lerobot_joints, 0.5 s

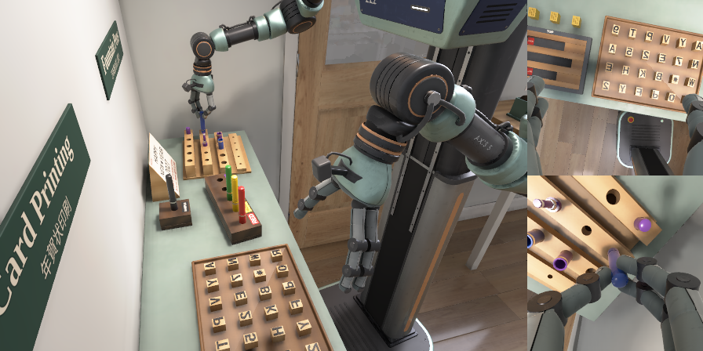R joints -7 52 82 49 -73 51, 395 -562 125, 8 -7 -99, 56 -83 10, 3, tips 0 -10 144, 12 9 146, -12 9 146. L joints -11 14 137 13 -103 101, 402 264 269, 37 0 -93, 0 -100 0, 126, tips 0 75 145, 12 -74 147, -12 -74 147. Torso joints 914. Base. Camera 617 559 625, -31 -77 -56, -93 38 0
{"right_j1.pos": -7.3, "right_j2.pos": 51.7, "right_j3.pos": 82.2, "right_j4.pos": 49.2, "right_j5.pos": -72.9, "right_j6.pos": 50.7, "right_grip.pos": 2, "right_thumb_x.pos": 0.0, "right_thumb_y.pos": -10.5, "right_thumb_z.pos": 144.2, "right_index_x.pos": 11.5, "right_index_y.pos": 9.4, "right_index_z.pos": 145.9, "right_middle_x.pos": -11.5, "right_middle_y.pos": 9.0, "right_middle_z.pos": 145.7, "left_j1.pos": -10.8, "left_j2.pos": 14.4, "left_j3.pos": 136.5, "left_j4.pos": 12.5, "left_j5.pos": -102.7, "left_j6.pos": 100.6, "left_grip.pos": 100, "left_thumb_x.pos": 0.0, "left_thumb_y.pos": 75.1, "left_thumb_z.pos": 145.4, "left_index_x.pos": 11.5, "left_index_y.pos": -74.1, "left_index_z.pos": 146.5, "left_middle_x.pos": -11.5, "left_middle_y.pos": -74.1, "left_middle_z.pos": 146.5, "t1.pos": 914.3, "forward.pos": 0.0, "left.pos": 0.0, "turn_left.pos": 0.0}

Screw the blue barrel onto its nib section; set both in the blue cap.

{"right_j1.pos": -6.9, "right_j2.pos": 53.7, "right_j3.pos": 77.6, "right_j4.pos": 58.7, "right_j5.pos": -70.9, "right_j6.pos": -15.2, "right_grip.pos": 0, "right_thumb_x.pos": 0.0, "right_thumb_y.pos": 5.7, "right_thumb_z.pos": 136.1, "right_index_x.pos": 11.5, "right_index_y.pos": -5.2, "right_index_z.pos": 139.2, "right_middle_x.pos": -11.5, "right_middle_y.pos": -4.5, "right_middle_z.pos": 139.8, "left_j1.pos": -10.8, "left_j2.pos": 14.4, "left_j3.pos": 136.5, "left_j4.pos": 12.5, "left_j5.pos": -102.7, "left_j6.pos": 100.6, "left_grip.pos": 100, "left_thumb_x.pos": 0.0, "left_thumb_y.pos": 75.2, "left_thumb_z.pos": 145.4, "left_index_x.pos": 11.5, "left_index_y.pos": -74.1, "left_index_z.pos": 146.5, "left_middle_x.pos": -11.5, "left_middle_y.pos": -74.1, "left_middle_z.pos": 146.5, "t1.pos": 914.3, "forward.pos": 0.0, "left.pos": 0.1, "turn_left.pos": 0.0}
